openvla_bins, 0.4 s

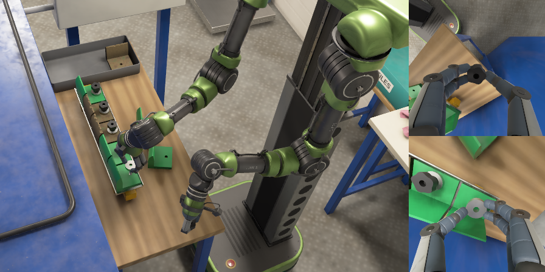R -250 96 1754, -10 61 78, 83 49 -28, 27, tips 0 -25 145, 12 20 146, -12 18 146. L -42 268 1593, -10 61 79, -38 71 -60, 25, tips 0 22 145, 12 -20 146, -12 -20 146. Base. Camera 2438, 11 -61 -79

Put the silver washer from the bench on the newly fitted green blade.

127 136 137 128 128 128 24 128 128 128 128 128 128 128 128 128 128 128 128 128 128 128 21 128 128 128 128 128 128 128 128 128 128 128 128
